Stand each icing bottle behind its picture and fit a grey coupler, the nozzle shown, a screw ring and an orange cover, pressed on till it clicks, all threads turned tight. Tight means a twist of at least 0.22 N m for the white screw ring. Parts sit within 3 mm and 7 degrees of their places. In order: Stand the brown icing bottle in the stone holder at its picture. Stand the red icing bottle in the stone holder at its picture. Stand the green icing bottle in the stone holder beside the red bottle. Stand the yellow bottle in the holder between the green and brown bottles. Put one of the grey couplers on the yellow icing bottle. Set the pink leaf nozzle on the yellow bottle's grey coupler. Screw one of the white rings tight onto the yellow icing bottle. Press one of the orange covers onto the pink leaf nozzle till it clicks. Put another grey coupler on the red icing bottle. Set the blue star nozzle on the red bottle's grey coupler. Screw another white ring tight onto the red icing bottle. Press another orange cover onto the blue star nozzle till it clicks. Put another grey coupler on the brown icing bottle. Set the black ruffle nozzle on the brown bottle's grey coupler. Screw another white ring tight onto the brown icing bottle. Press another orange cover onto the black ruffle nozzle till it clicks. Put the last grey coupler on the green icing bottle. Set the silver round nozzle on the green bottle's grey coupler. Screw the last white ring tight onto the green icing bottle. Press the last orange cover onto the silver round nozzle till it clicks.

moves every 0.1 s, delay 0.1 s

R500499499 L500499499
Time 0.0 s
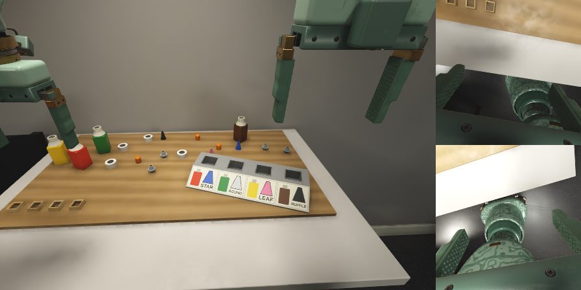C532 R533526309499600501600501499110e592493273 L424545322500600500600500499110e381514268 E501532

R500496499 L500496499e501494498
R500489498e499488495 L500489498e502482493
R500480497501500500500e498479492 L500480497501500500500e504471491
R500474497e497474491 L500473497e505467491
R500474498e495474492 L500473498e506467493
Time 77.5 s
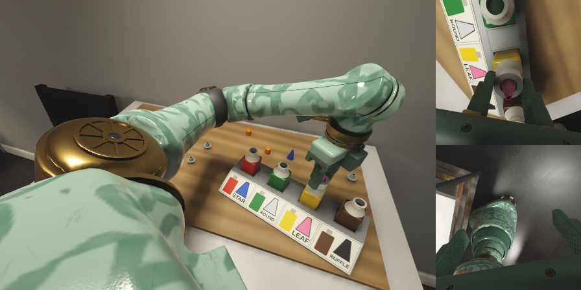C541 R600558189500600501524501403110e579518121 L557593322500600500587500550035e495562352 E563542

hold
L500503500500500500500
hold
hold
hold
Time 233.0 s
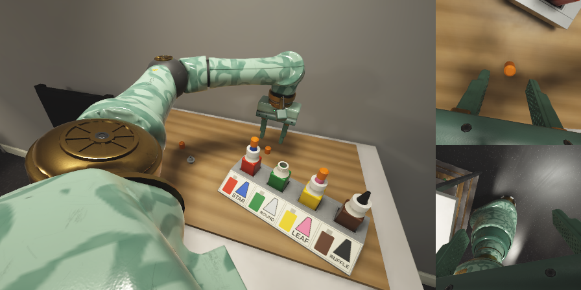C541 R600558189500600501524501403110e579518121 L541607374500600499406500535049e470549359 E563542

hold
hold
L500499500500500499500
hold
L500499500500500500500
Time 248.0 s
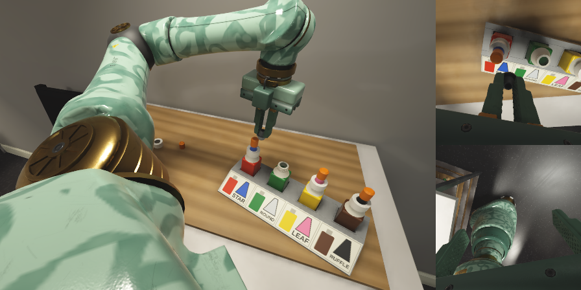C541 R600558189500600501524501403110e579518121 L530574339499600500578501438014e461531359 E563542

L534526485
L521528491500502499500
L509524497500502499500
L502515500
hold
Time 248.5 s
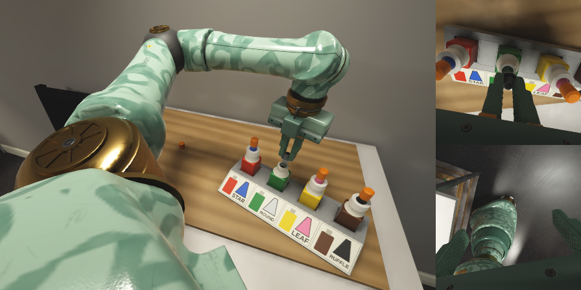C541 R600558189500600501524501403110e579518121 L540586335500600500576500435014e472534360 E563542

hold
hold
L499504501
L498507501
L498509500
L499509500
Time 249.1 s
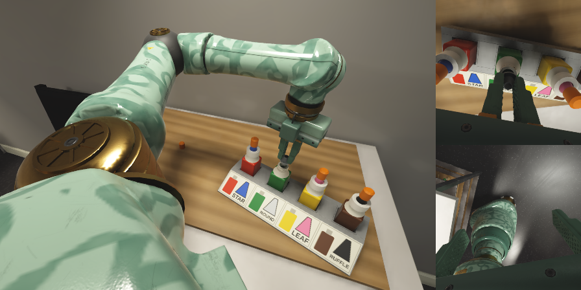C541 R600558189500600501524501403110e579518121 L540588335500600500576500435014e471535360 E563542

L500508500
L500505500
L500503500
L499501500
hold
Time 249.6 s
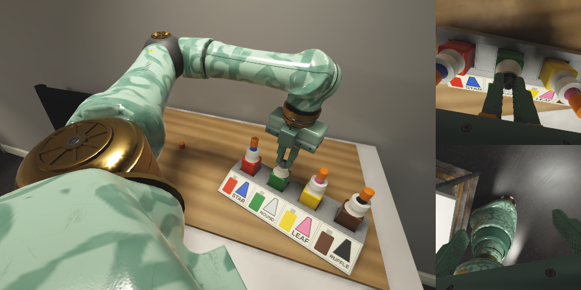C541 R600558189500600501524501403110e579518121 L540592335500600500576500435014e471537360 E563542

hold
L500500500500500500515
hold
hold
hold
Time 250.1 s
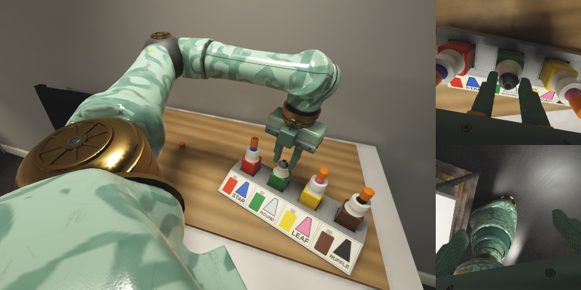C541 R600558189500600501524501403110e579518121 L540592335500600500576500435029e471537360 E563542

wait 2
L498486500500500500507
L495473502
L484467511501498500500
L471469520501495500500
L461477526501492499500
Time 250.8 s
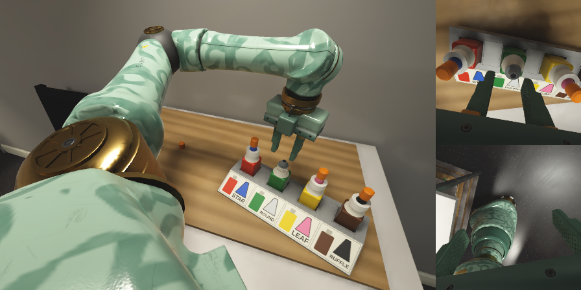C541 R600558189500600501524501403110e579518121 L535581339500600501577500437036e463533359 E563542

L456486529501491499500
L454494531501490499500
L453499531501490500500
L453502531502490500500
L453504532502489500500
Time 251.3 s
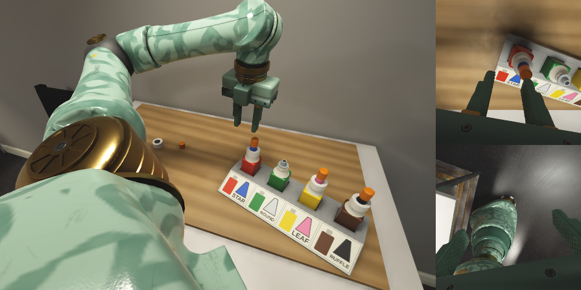C541 R600558189500600501524501403110e579518121 L512576355502600503587499451036e437539352 E563542

Re500500500 L453506531502489500500e463517479
L453507531502489500500e467518478
L454508532502490500500e470516478
L454509531502490500500e476515479
L453511531502489500500e479514480
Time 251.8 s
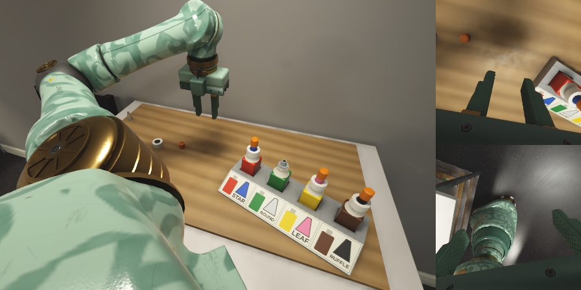C541 R600558189500600501524501403110e579518121 L487579372503600506595499469036e420547341 E563542

L454512531502489500500e482514481
L454512531503490501500e487515484
L454512531503490501500e491515487
L454514531502489501500e494516489
L454514531502489500500e497515492
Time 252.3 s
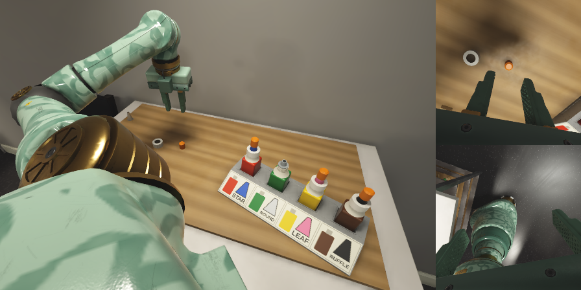C541 R600558189500600501524501403110e579518121 L463585388502599510599499488036e414555333 E563542

L454515531503490500500e499514494
L454516531503489501500e503514498
L455516530503489501500e506514501
L455517530502490501500e509511505
L455518530502490501500e510507507
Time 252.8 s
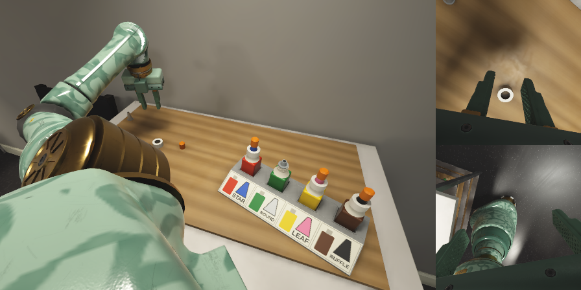C541 R600558189500600501524501403110e579518121 L439594405500599514600499507036e416562333 E563542

L456518530503489501500e511502511
L456520530503489502500e513498513
L458521529503490502500e515493516
L466521523503492502500e514493515
L476518516503494502500
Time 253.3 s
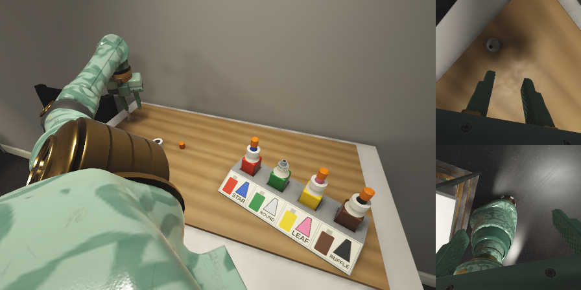C541 R600558189500600501524501403110e579518121 L416605420497599516597499526036e423560340 E563542

L487510509502496501500
L495502504
hold
hold
L497503502
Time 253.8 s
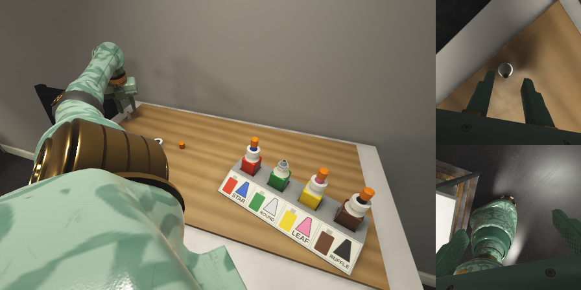C541 R600558189500600501524501403110e579518121 L412609423495598517595500530036e425559342 E563542

L494508503
L495514502
L498517501
L500517500
L500513500
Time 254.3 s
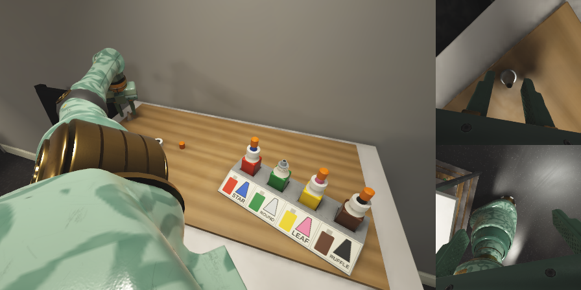C541 R600558189500600501524501403110e579518121 L410615424495598517595500530036e428559344 E563542

L500507500
hold
hold
L500499500500500500477
hold
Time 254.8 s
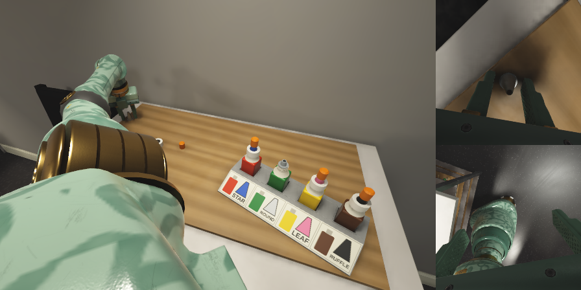C541 R600558189500600501524501403110e579518121 L410618424495598517595500530034e428560344 E563542

hold
hold
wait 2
L504490497
L511480493
L522475484500502500500
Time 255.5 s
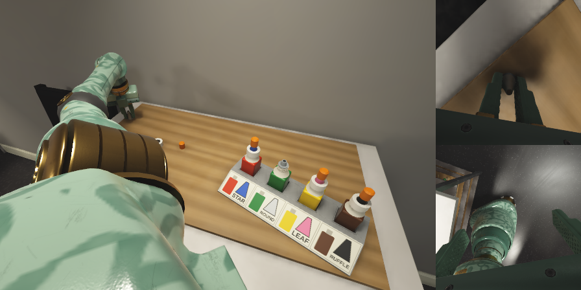C541 R600558189500600501524501403110e579518121 L412614423495598518595500530017e425561341 E563542

L532475477500504500500
L537476473500506500500
L539478472499508500500e487507484
L540479472498508499500e491504488
L541480472499508499500e491498491
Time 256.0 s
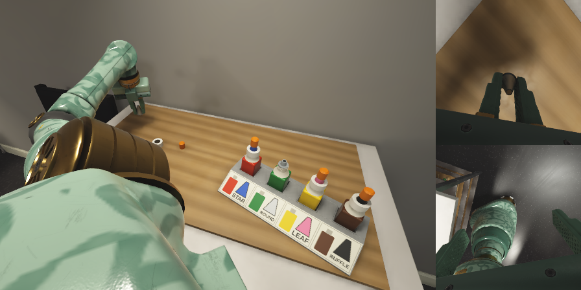C541 R600558189500600501524501403110e579518121 L432601410496598519598500519017e416566331 E563542

L541481471499509500500e492494494
L541482471499509500500e493490497
L542483472499508499500e495488500
L543483472499508499500e497486503
L543483472499509499500e500486506
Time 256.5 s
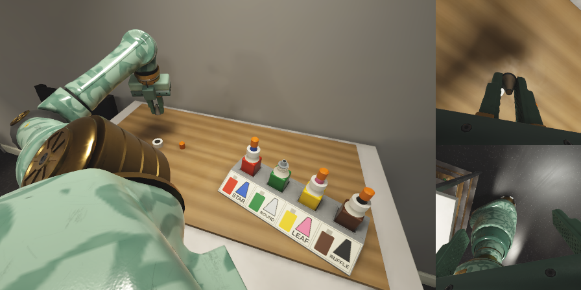C541 R600558189500600501524501403110e579518121 L454592394498598519600501504017e412561329 E563542

L542484471499509499500e502486508
L542485471499508499500e504486510
L543485471499508500500e509484515
L544485471499509500500e511482517
L543487471499509499500e514482518
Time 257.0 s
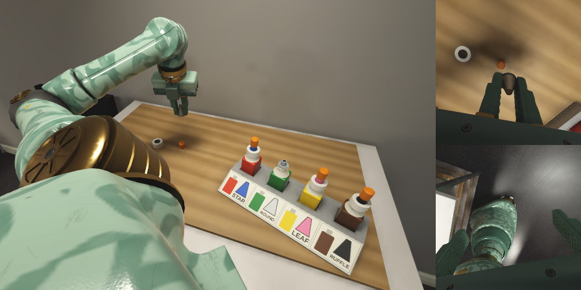C541 R600558189500600501524501403110e579518121 L476583379501598519599501489017e415552335 E563542

L543487471499508499500e518484520
L544487471499508499500e522485522
L544488471500509500500e525485523
L544490470500509500500
L544491470499508500500
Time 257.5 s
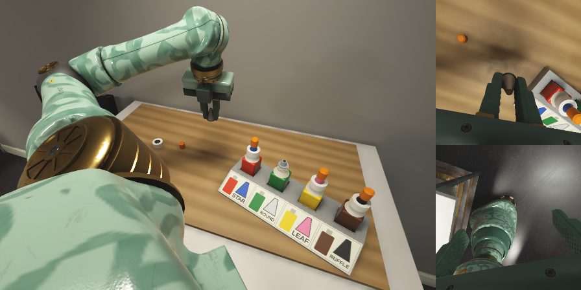C541 R600558189500600501524501403110e579518121 L500577363504598519596501473017e428543347 E563542

L544492470499508499500
L544493470499509499500
L545495470500509499500
L544499470500508499500
L544503470500508499500
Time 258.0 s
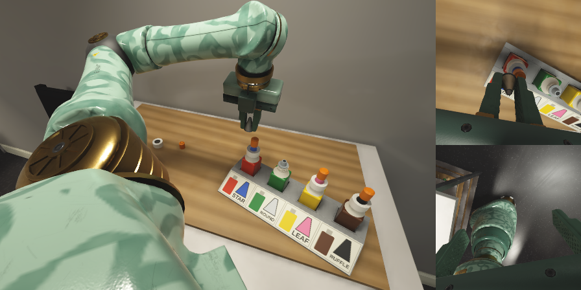C541 R600558189500600501524501403110e579518121 L523575347507598517591501459017e451534357 E563542

L542510472499508499500e547488508
L538518474499508499500
L526523482500507499500
L514524491500506499500
L505515497
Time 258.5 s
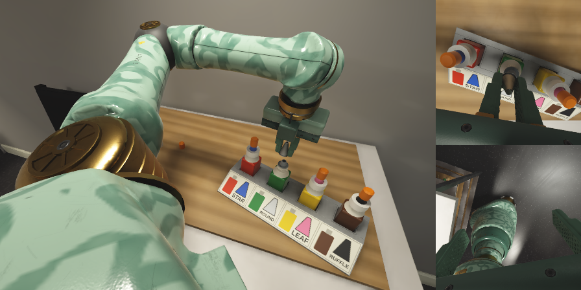C541 R600558189500600501524501403110e579518121 L539585335509598516585501447017e469533360 E563542

hold
L500500500
hold
hold
L500503500
L500506500
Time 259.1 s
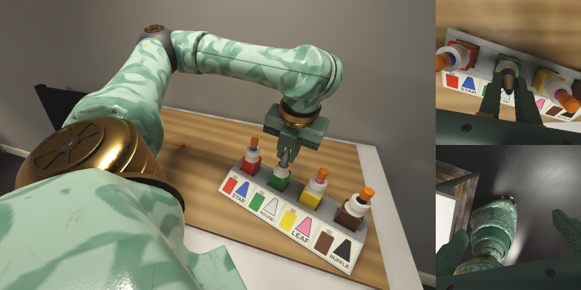C541 R600558189500600501524501403110e579518121 L540586335510598516584500446017e469534360 E563542

L500508501
L500509501
L500508500
L500506499
L499503499
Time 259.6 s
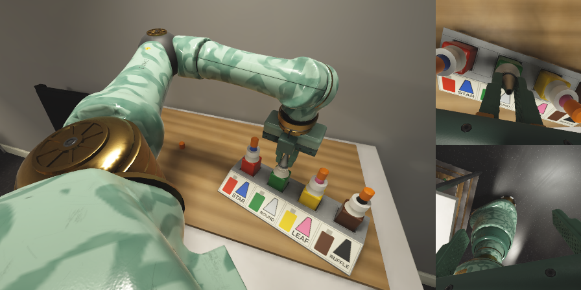C541 R600558189500600501524501403110e579518121 L540591335510598516584500446017e470535360 E563542

hold
hold
hold
L500501500500500501515
L500500500
hold
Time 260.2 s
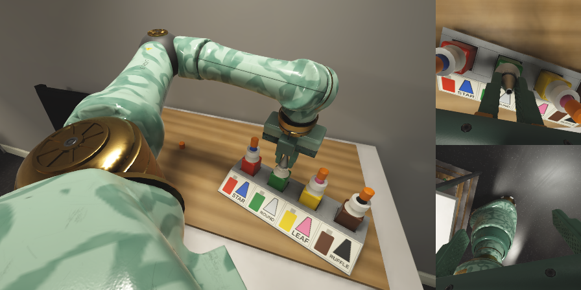C541 R600558189500600501524501403110e579518121 L540591335509598516584501446032e470535360 E563542

hold
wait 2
L500488500500500499518
L498475501
L491465504499498500500
L482461509499496501500
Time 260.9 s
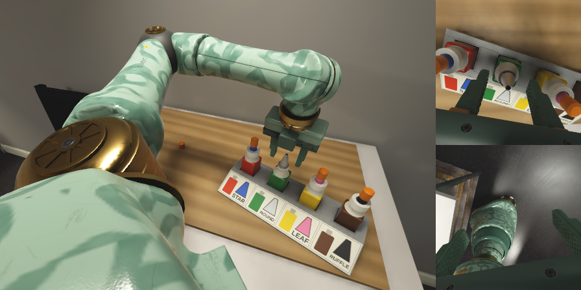C541 R600558189500600501524501403110e579518121 L539584336510598516585500447050e468532359 E563542

L469470515498495502500
L459484521498494502500
L454496524498493501500
L453504524498492501500
L453509524498492502500
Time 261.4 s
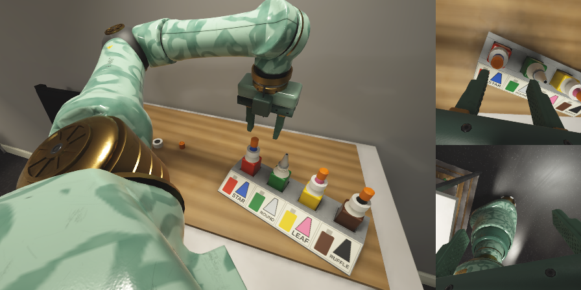C541 R600558189500600501524501403110e579518121 L521574346507599513590499456050e445536355 E563542

L454512524498492502500
L454515523498492502500
L454517523498493502500e462520475
L455518523498493502500e467520475
L456519523497492501500e470520474
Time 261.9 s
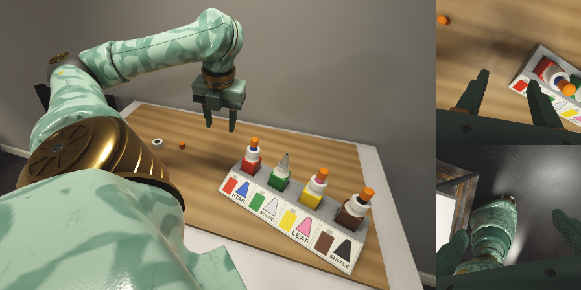C541 R600558189500600501524501403110e579518121 L496581358503599510595500469050e423546343 E563542

L456521522498492501500e474517474
L457522521498493501500e478518475
L457522522498493501500e483518477
L458522522498492501500e485518478
L458523521498492501500e489516481
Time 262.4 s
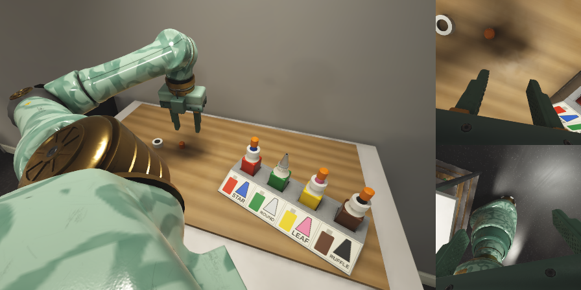C541 R600558189500600501524501403110e579518121 L473593371501600505598499483050e411556330 E563542

L459524521498493501500e493517484
L459524521498493501500e497518487
L461524520498493501500e499518489
L469522516499494501500e501515493
L478517512499495501500e502511496
